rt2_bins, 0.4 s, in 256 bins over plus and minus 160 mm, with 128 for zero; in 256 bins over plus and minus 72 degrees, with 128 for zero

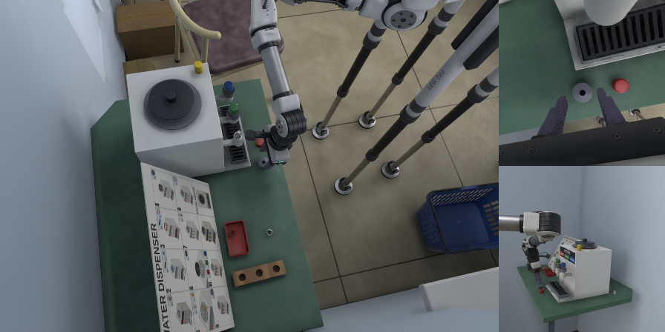R 641 180 52, 20 -3 -98, -10 -100 1, 48. Base. Camera 868 558 1121, -15 -32 -94, -95 30 5

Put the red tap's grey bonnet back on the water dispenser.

0 129 128 112 128 128 128 144 128 128 128
